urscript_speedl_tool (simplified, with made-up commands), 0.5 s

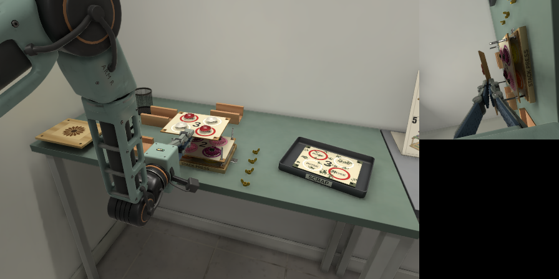R -55 375 657, 32 -1 95, 2 100 0, 2. Base. Camera 478, 1 51 86, 100 -1 0

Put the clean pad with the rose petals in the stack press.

speedl(in_tool([0.033, 0.002, 0.006, 0.00, 0.00, 0.02]), a=5)
rq_move(255)
set_base([0.000, 0.000, 0.000])
